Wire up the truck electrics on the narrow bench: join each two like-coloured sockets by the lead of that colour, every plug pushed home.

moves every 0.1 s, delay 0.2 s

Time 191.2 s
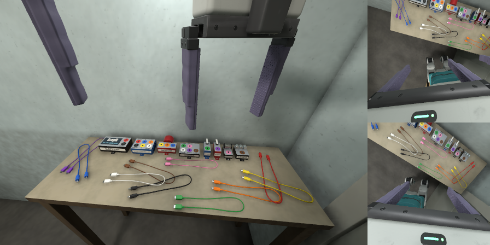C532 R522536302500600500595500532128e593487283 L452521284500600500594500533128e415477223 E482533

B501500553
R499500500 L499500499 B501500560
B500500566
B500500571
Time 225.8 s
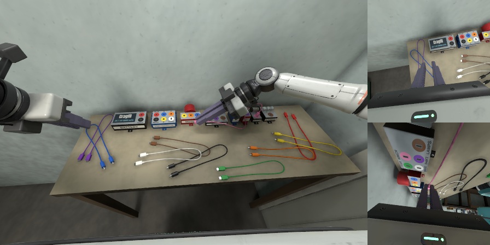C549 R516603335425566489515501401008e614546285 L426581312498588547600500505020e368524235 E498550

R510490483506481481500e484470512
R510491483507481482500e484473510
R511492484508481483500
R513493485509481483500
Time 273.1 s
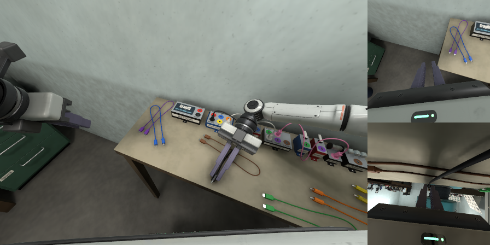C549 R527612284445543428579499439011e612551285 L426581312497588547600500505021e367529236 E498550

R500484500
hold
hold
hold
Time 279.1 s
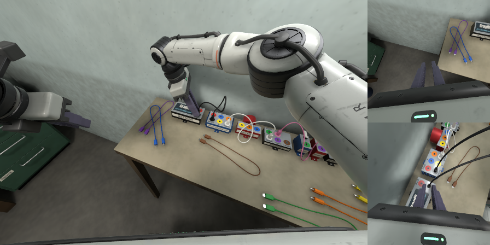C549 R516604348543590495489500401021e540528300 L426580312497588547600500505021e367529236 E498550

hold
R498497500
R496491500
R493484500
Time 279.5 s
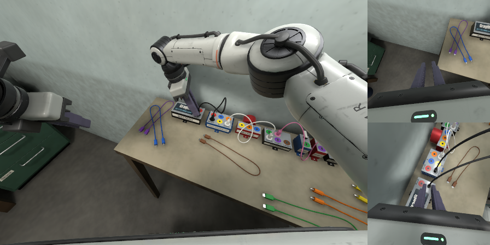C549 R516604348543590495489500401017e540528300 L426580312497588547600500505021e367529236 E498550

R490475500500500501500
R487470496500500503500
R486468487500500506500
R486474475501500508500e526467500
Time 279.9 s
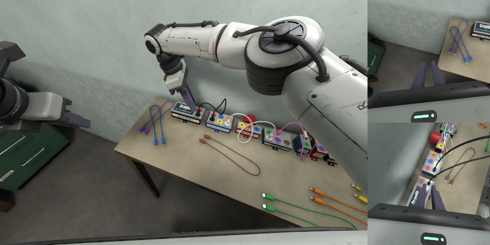C549 R512595348542591495489500401017e538526299 L426580312497588547600500505021e367529236 E498550

R485484465501500508500e529468498
R485493462500500507504
R487497468500501506500
R491499479500501504500
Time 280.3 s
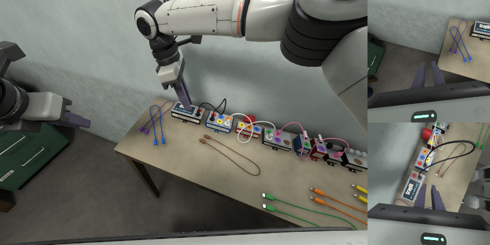C549 R506586336531595497489500401017e546513299 L426580312497588547600500505021e367529236 E498550

R496500490
R499500498499500501500
hold
hold
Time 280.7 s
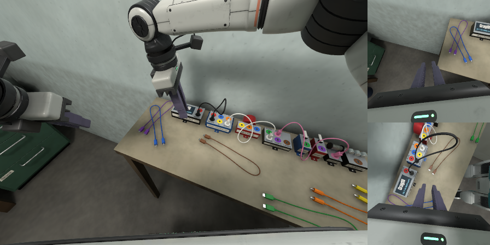C549 R503585328527596497489500401021e552509298 L426580312497588547600500505021e367529236 E498550

hold
hold
B500500497
B500500486
B500500471
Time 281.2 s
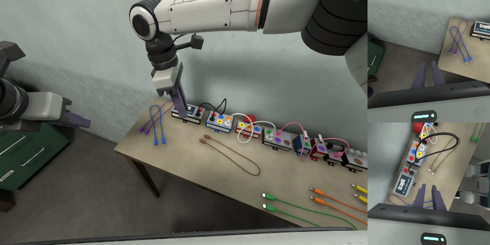C549 R503585328526596497489500401021e552509298 L426580312497588547600500505021e367529236 E498550

R502500500 L501500501 B500500456
B500500444
R501500500 B500500436
L501500500 B500500432
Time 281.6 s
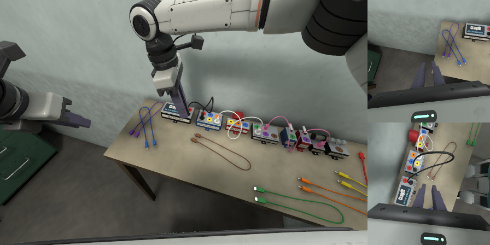C549 R503585328527596497489500401021e550509299 L426580312497588547600500505021e367529233 E498550

B500500433
B500500438
B500500446
B500500459
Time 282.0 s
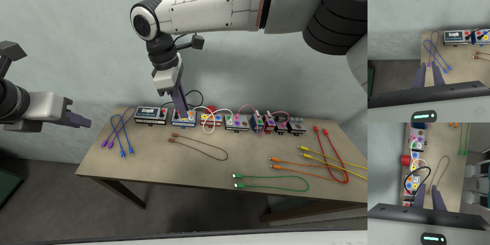C549 R503585328526596497489500401021e550509299 L427580312497588547600500505021e367528234 E498550

B500500474
R499500500 L499500499 B500500489
R498500500 L498500499
hold
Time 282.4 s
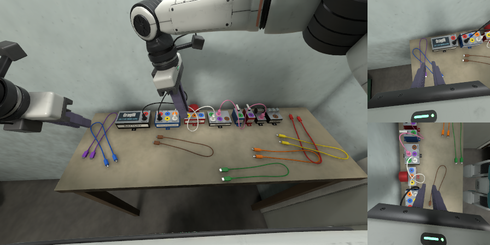C549 R503585328526596497489500401021e552509298 L426580312497588547600501505021e367528236 E498550

hold
hold
R495504499501500508500
R488509498502499517500
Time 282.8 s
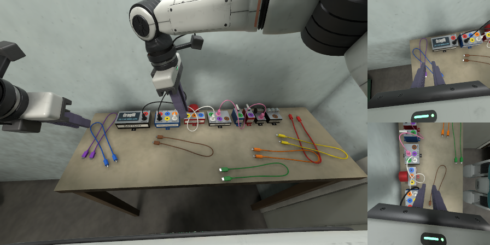C549 R503585328526596497489500401021e552509298 L426580312497588547600500505021e367529236 E498550

R485512497503499524500
R483513496503500527500
R482513496503500528500
R481513496503499528500e548521498
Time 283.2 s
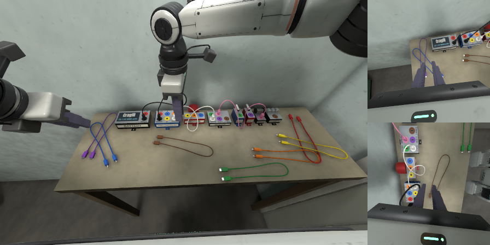C549 R498589327499600500490500401021e564510300 L426580312497588547600500505021e367529236 E498550

R481513496503499529500e547526495
R482514496503499529500
R483515496502499528500
R483515497502499528500
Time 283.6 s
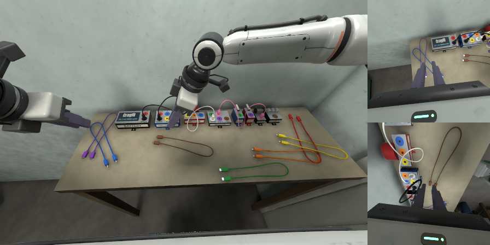C549 R490595325458590504491500400021e586519299 L426580312498588547600500505021e367529236 E498550

R484516497502499529500
R486517498503499528500
R490517500502500521500
R493516501501500513500
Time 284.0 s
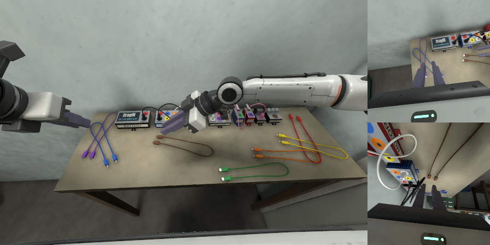C549 R482602324424565505492499400021e601540295 L426580312498588547600500505021e367529236 E498550

R496510500501500507500
hold
hold
hold
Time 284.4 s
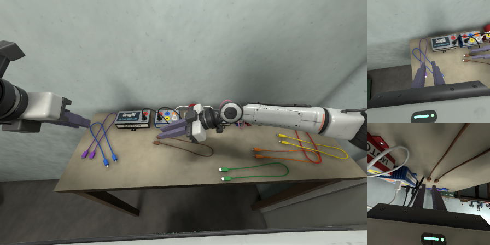C549 R480608324414550507492500400021e605557289 L426580312497588547600500505021e367529236 E498550

R497506502500502500500
R494511505500503500500
R494513504
R497512501
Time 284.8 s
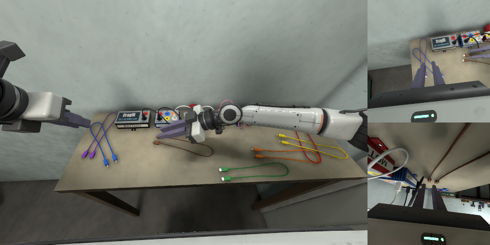C549 R479609324414550508490500400021e605558289 L426580312497588547600500505021e367529236 E498550

R499508500
R499504500
R499502500
R500501500
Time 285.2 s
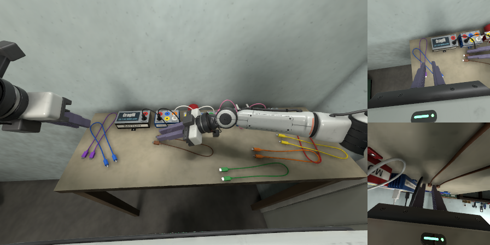C549 R478614325414550509490500401021e602560290 L426580312497588547600500505021e367529236 E498550

hold
R500500500500500500479
hold
hold
hold
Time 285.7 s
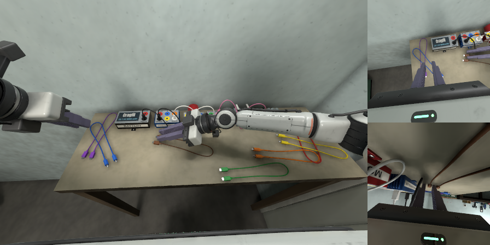C549 R478614325414550509490500401021e602561290 L426580312497588547600500505021e367529236 E498550

hold
hold
R500492500
R500483500e502483504
R501472500e503476505
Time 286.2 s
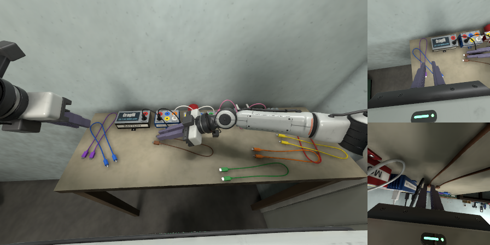C549 R478614325414550509490500401012e602560290 L426580312497588547600500505021e367529236 E498550

R500462500e504475504
R500453500
R500449500
R500455500
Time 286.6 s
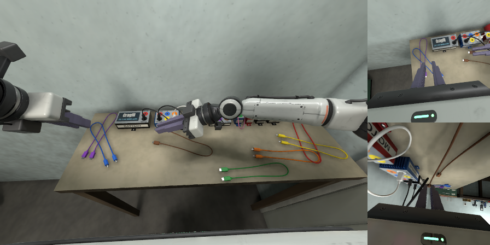C549 R478600325414550509489500401012e604551292 L426580312497588547600500505021e367529236 E498550

R500466500
R499481500
hold
R499500500500500500500
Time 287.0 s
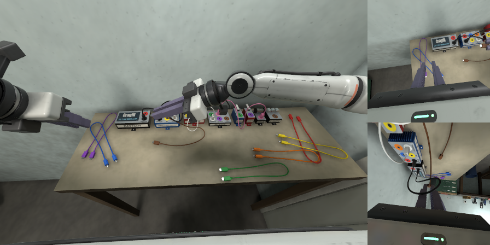C549 R478582325414550509490500401012e605541292 L426580312497588547600500505021e367529236 E498550

R500500500
hold
hold
R506502500500493496500
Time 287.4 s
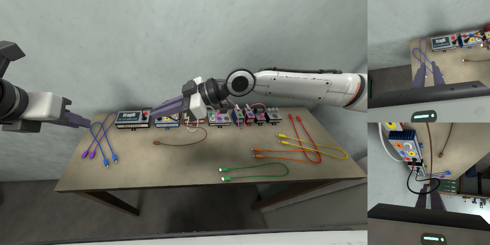C549 R478582325414550509490500401012e605540292 L426580312497588547600500505021e367529236 E498550

R512503498500485492500
R516503496500479490500
R519503496501476489500
R520503495502475489500
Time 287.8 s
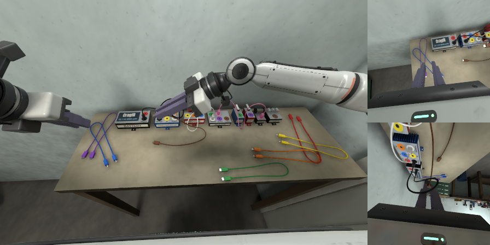C549 R481582325418557496505500400012e604542293 L426580312497588547600500505021e367529236 E498550

R520504495503474488500
R520504495504474488500e473484513
R520504495506475489500e474484511
R520504495507475489500
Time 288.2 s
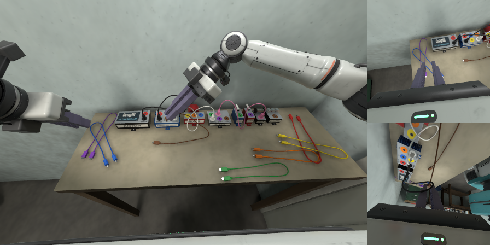C549 R490584323435570470542500409012e595541297 L426580312497588547600500505021e367529236 E498550

R521504495508475490500
R521504495508475491500
R521504496509475492500
R521504497510475493500
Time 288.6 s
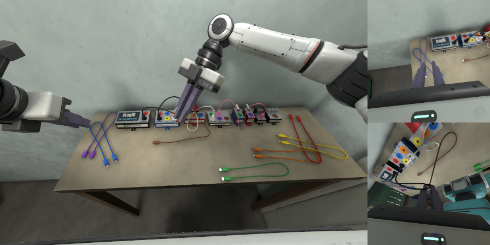C549 R499585321461582458573500432012e585535301 L426580312497588547600500505021e367529236 E498550

R521503497511475494500
R521504497511475495500e499487499
R521504498511475496500
R521503499512475497500
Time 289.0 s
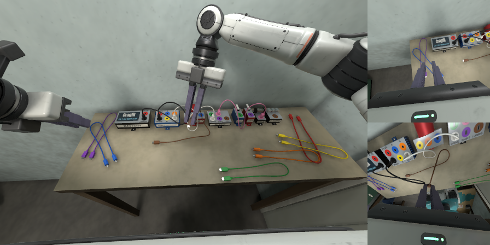C549 R508587319485591461593500464012e580531302 L426580312497588547600500505021e367529236 E498550

R522504500512475498500
R522504500512475499500
R522504500511475501500
R521503501511476502500
